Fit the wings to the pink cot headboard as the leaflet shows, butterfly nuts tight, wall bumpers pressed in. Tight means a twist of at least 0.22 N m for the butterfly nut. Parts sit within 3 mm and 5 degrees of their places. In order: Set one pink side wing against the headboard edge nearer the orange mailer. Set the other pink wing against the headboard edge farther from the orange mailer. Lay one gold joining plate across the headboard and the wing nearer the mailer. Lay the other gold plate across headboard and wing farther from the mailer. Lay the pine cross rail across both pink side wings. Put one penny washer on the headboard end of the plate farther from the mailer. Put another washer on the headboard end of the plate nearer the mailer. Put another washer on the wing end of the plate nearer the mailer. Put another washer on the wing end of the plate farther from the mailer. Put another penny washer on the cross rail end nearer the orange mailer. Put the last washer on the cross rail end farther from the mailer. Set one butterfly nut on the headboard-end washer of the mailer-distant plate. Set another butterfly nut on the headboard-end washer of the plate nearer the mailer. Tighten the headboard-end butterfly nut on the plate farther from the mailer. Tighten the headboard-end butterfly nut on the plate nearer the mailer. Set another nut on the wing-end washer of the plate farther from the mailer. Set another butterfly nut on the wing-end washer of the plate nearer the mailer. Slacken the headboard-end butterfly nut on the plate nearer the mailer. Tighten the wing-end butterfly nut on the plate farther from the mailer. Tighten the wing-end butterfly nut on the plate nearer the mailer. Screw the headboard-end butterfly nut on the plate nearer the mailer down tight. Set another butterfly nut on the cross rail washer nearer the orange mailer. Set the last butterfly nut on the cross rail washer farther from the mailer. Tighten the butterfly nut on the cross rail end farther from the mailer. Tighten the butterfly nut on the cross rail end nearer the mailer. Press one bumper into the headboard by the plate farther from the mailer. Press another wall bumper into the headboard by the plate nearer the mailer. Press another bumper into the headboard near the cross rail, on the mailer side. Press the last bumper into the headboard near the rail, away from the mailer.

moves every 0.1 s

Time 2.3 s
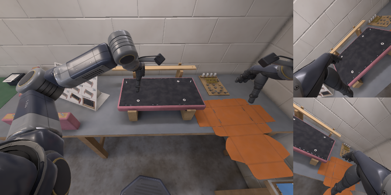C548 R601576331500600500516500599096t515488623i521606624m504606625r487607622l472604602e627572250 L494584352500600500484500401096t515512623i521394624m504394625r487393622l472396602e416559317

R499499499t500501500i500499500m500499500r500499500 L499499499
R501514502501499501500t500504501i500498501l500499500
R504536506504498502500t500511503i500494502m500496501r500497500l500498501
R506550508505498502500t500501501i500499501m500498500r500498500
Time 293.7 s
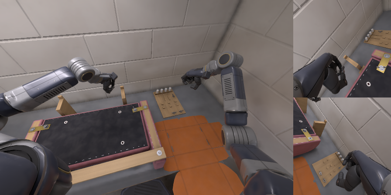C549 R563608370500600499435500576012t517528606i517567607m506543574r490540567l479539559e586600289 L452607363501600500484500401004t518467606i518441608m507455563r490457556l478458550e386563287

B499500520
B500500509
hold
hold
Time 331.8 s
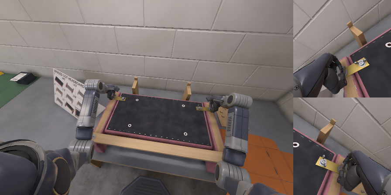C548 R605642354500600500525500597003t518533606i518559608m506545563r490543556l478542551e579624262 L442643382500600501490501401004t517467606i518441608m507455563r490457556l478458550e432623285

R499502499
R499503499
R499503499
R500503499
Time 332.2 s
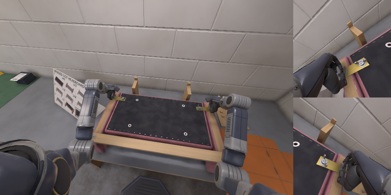C548 R604643354500600500525500597003t518533606i518559608m506545563r490543556l478542551e579624261 L442643382500600501490501401004t517467606i518441608m507455563r490457556l478458550e432623285

R500503500
R500503499
R500503499
hold
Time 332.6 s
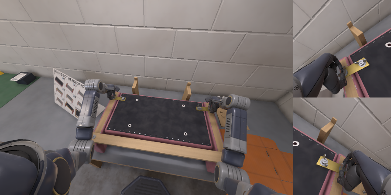C548 R604644355500600500525500597003t518533606i518559607m506545563r490543556l478542551e579624261 L443643382500600501490501401004t517467606i518441608m507455563r490457556l478458550e432623285

R500502498500503500500
R500502498499519500500
R500503499499537501500
R501503499500544500500
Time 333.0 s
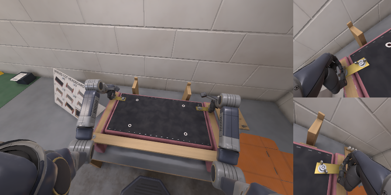C548 R604644355499600500552500586003t518533606i518559606m506545563r490543556l478542551e576625263 L443643382500600501490501401004t517467606i518441608m507455563r490457556l478458550e432623285

R501502498500546500500
R502502497500547500500e495491523
R502502498499546500500
R502502498499546500500
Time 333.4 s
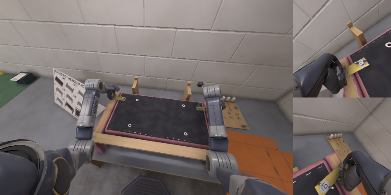C548 R605644355500600501597500525003t518533606i519558606m506545563r490543556l478542551e573621272 L443643382500600501490501401004t517467606i518441608m507455563r490457556l478458550e433623285

R501502497499543500500i500497500
R501499497499527500500
R500497498500510500500
R501497498
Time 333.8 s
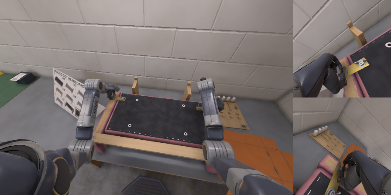C548 R605643354500600501600500492003t518534606i518559608m506545563r490543556l478542551e571615281 L442642382500600501490501401004t517467606i518441608m507455563r490457556l478458550e432623285

hold
hold
hold
R500498500
R500497500
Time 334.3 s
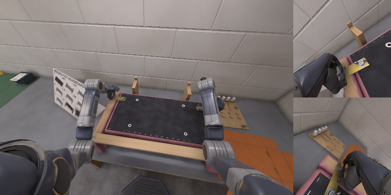C548 R605643354500600501600500492003t518534606i518559608m506545563r490543556l478542551e571615281 L442643382500600501490501401004t517467606i518441608m507455563r490457556l478458550e432623285

R500497499
hold
hold
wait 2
R500497499
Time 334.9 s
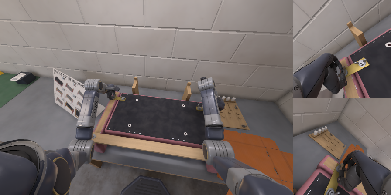C548 R605642354500600500600500492003t518534606i518559608m506545563r490543556l478542551e571615281 L442643382500600501490501401004t517467606i518441608m507455563r490457556l478458550e432623285

R500494499500499500500
R500495499500492500500
R501498499500485500500
R501500499500483500500
